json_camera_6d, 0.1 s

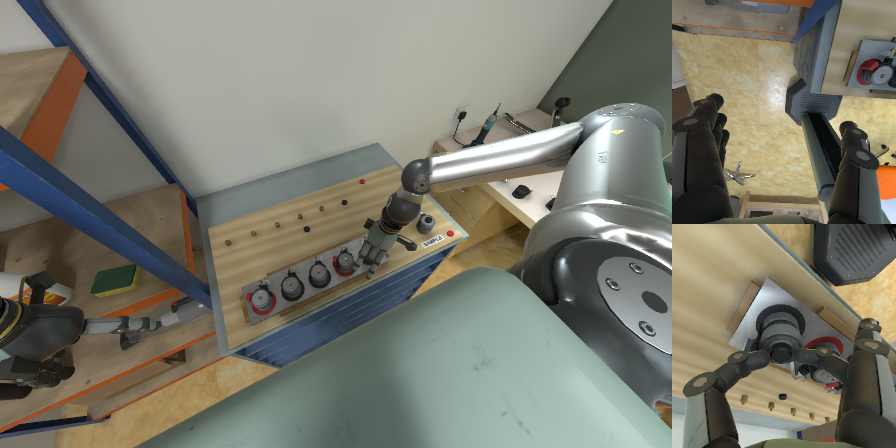R 111 80 713, -19 52 84, -40 74 -55, 23, tips 0 -24 128, 23 87 142, 0 17 130, -23 83 143. L -410 213 394, 0 58 81, 90 -35 25, 126, tips 0 76 145, 23 -74 147, 0 -74 147, -23 -74 147. Base. Camera 1550, 0 -58 -81
{"right": {"position": [0.111, 0.080, 0.713], "rotation": [0.898, 0.434, -0.063, -0.395, 0.738, -0.546], "gripper": 0.023, "thumb": [0.000, -0.024, 0.128], "index": [0.023, 0.087, 0.142], "middle": [0.000, 0.017, 0.130], "ring": [-0.023, 0.083, 0.143]}, "left": {"position": [-0.410, 0.213, 0.394], "rotation": [-0.434, -0.731, 0.527, 0.901, -0.352, 0.254], "gripper": 0.126, "thumb": [0.000, 0.076, 0.145], "index": [0.023, -0.074, 0.147], "middle": [0.000, -0.074, 0.147], "ring": [-0.023, -0.074, 0.147]}, "base": [0.000, 0.000, 0.000]}

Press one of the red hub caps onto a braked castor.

{"right": {"position": [0.111, 0.078, 0.709], "rotation": [0.898, 0.435, -0.063, -0.396, 0.738, -0.547], "gripper": 0.039, "thumb": [0.000, -0.030, 0.129], "index": [0.023, 0.096, 0.135], "middle": [0.000, 0.027, 0.131], "ring": [-0.023, 0.097, 0.134]}, "left": {"position": [-0.410, 0.213, 0.394], "rotation": [-0.434, -0.731, 0.526, 0.901, -0.352, 0.254], "gripper": 0.126, "thumb": [0.000, 0.076, 0.145], "index": [0.023, -0.074, 0.147], "middle": [0.000, -0.074, 0.147], "ring": [-0.023, -0.074, 0.147]}, "base": [0.000, 0.000, 0.000]}
